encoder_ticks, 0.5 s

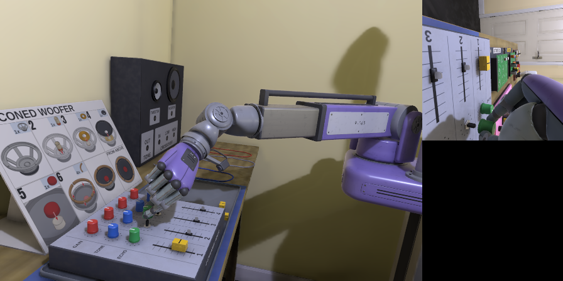R joints -53 90 158 36 -44 -102, 472 681 86, 56 41 -72, -57 82 2, 0, tips 15 36 121, 16 63 122, 7 33 70, -8 28 65, -16 31 57. Torso joints 561. Camera 172 1071 332, 42 -88 -22, -89 -44 7
1441,3073,158,2452,1550,889,0,15,36,121,16,63,122,7,33,70,-8,28,65,-16,31,57,561

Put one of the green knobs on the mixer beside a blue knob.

1440,3072,161,2439,1542,880,0,17,54,114,18,44,117,7,33,70,-8,28,63,-15,31,59,561
